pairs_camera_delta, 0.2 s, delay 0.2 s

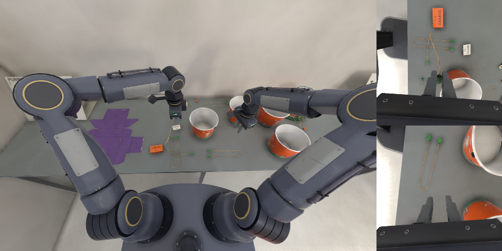R 264 16 707, 0 58 81, -37 -76 54, 25. L -53 -28 636, 0 58 82, -6 -81 58, 10. Base. Head 0 54. Camera 777, 0 -58 -81

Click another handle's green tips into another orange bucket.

R: position x=+0 y=+0 z=+0 | L: position x=-19 y=-62 z=-47 rotation rx=-0.1 ry=+0.5 rz=+0.8 grip=-10 | head pan=+0.1 tilt=+0.0
